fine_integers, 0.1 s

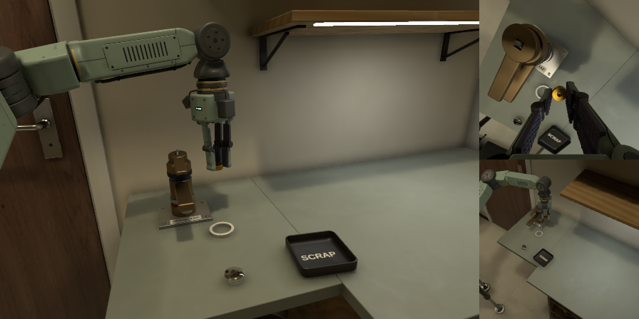R 707 -192 138, 0 1 -100, 77 -64 0, 24. Camera 86 -233 339, 95 -1 -31, -3 -100 -4
70738,-19182,13766,-28421,-13256,-67,2387

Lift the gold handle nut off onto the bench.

70205,-22599,8866,-30263,-8255,-81,1931
